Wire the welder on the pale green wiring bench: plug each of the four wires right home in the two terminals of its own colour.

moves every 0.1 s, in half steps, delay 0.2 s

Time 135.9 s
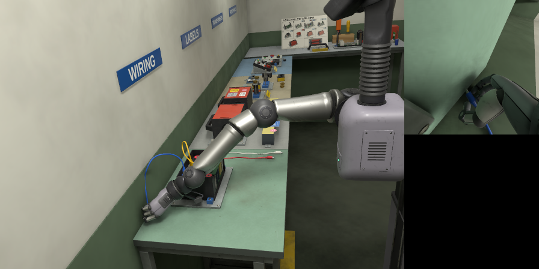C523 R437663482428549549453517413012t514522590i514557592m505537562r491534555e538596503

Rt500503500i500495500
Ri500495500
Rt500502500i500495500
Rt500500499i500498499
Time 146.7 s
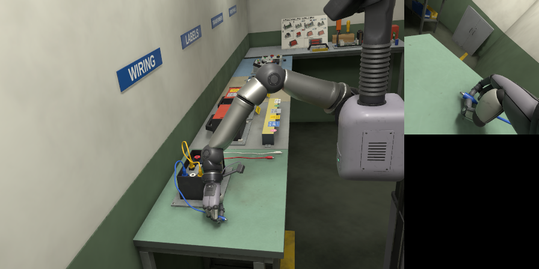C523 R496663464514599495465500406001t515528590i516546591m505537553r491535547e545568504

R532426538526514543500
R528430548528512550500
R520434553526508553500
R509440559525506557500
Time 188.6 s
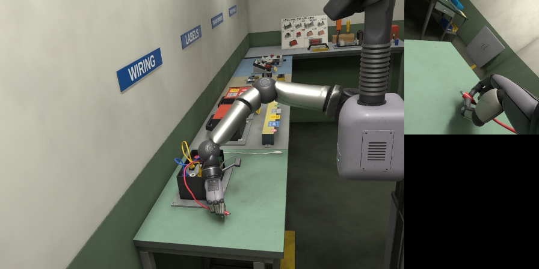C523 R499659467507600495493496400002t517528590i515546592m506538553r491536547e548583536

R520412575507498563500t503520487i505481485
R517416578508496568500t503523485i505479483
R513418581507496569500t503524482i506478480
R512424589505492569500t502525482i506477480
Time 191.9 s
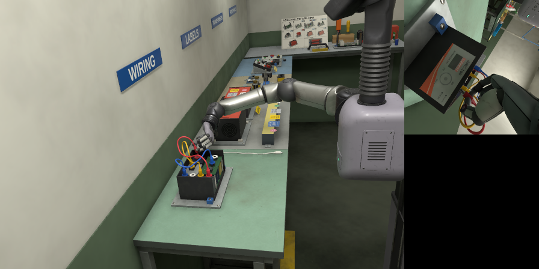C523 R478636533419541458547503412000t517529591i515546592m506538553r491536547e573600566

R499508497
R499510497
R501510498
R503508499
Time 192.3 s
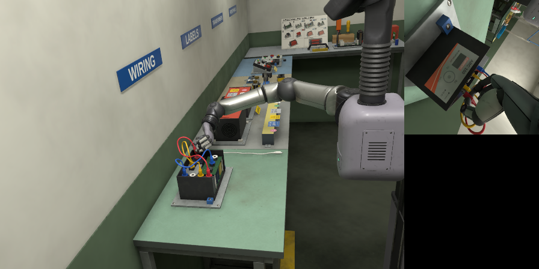C523 R477638533418541460547507412000t517529591i515546592m506538553r491536547e573600566

R504506501
R502504501
R501504498501500498500t500523482i506477478
R501504498503500493500
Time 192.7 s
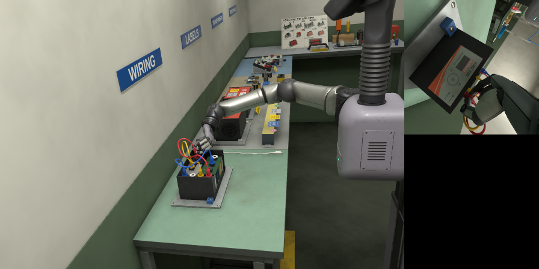C523 R477639534418541460547507412000t517529591i515547592m506538553r491536547e573600566

R503502499506502485500
R503500499509502478500
R503500499511502472500
R504500501512502470500
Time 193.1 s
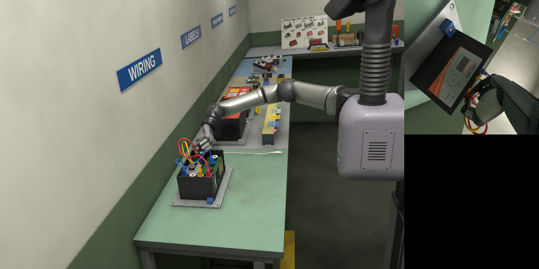C523 R477640534420545461547507412000t515529590i515547592m506538553r491536547e572599565

R504500501512502470500
R503504499
R501508498505500487500
R501508498
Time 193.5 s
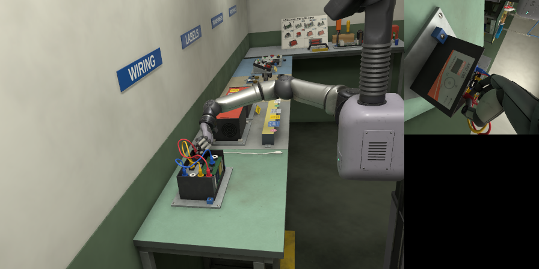C523 R478640534428560465547504412000t514529590i515547592m506538553r491536547e568595563

hold
hold
hold
hold
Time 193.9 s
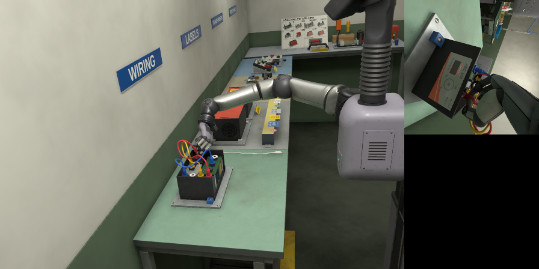C523 R478640534430563466547504412001t513529590i515547592m506538553r491536547e568595562

hold
R501502498t504522485i506477479
R501496498t504521486i506478480
R501490498
R501484498i505479481
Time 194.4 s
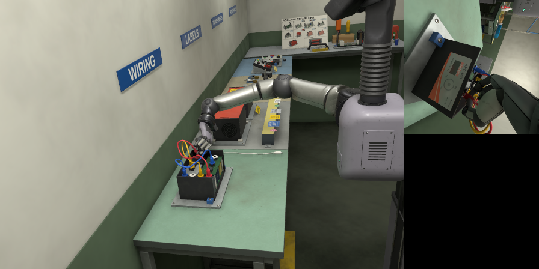C523 R478640534430563466547504412001t514529590i515546592m506538553r491536547e568595562

R501478498t502519488i505480483m500500499
R501478498t502517490i505481485
Ri504482485
hold
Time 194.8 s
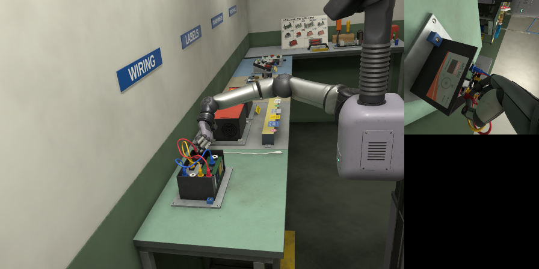C523 R478638534430563466547504412001t514529590i516546592m506538552r491536547e568594562

R501496498
hold
hold
hold
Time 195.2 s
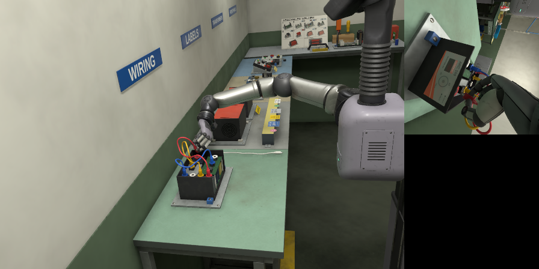C523 R478637534430563466547504412001t514528590i516546592m506538552r491536547e568594562

R503498497497500507500
R504496495492500514500
R504496495489500523500
R504496495486500529500
R504498495486500531500
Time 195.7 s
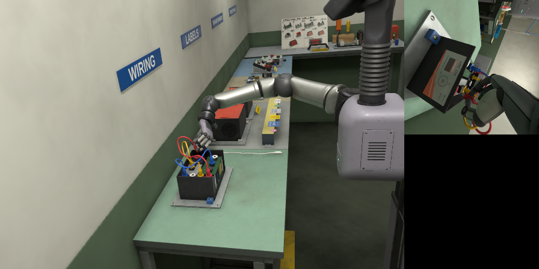C523 R478637534427557464547504412001t514528590i516546592m506538552r491536547e570595564

R504500495484498530500
R505502493485498526500
R504502495489498523500e519546507
hold
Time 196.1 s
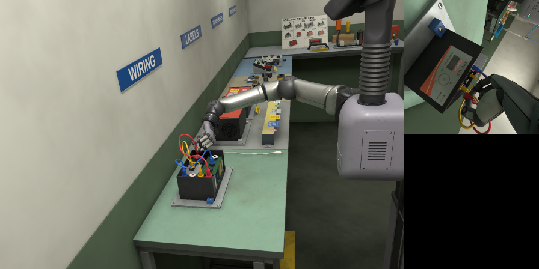C523 R478636533419541459547504412001t514528590i516546592m506538552r491536547e574599566

R503500499497500507500
hold
hold
hold
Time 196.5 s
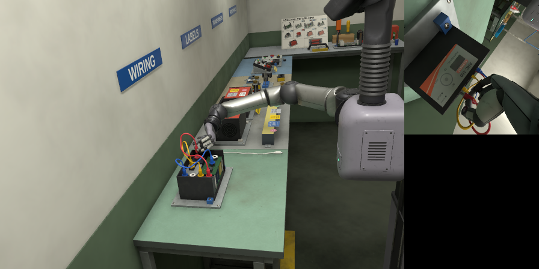C523 R479636533416534457547504412001t514528590i516546592m506538552r491536547e575604567

R500504500493500497500
R499508502488500493500
R497512501488500493500
R498512499
R500512496496500499500
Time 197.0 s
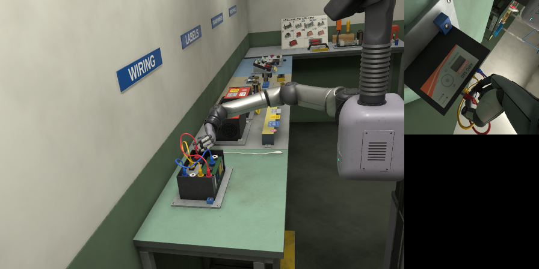C523 R479637533417534456547500412001t514528590i516546592m506538552r491536547e574605566

R501510496e501516498
R503506499
R503506503
R504504501t502516491i503484487
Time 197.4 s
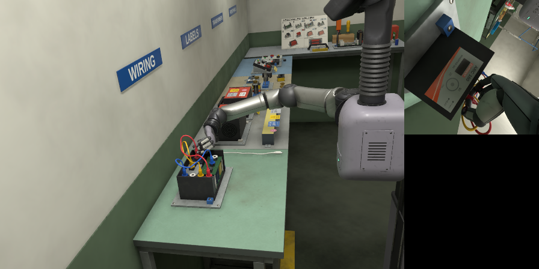C523 R478639533417534455547497412001t514528590i516546592m506538552r491536547e574607566

R502506501501500498500t502513494i503486490
R502504501504500489500t502515492i503485488
R500502500511500478500t503517491i504483487
R498500499517498464500t503519489i504482485
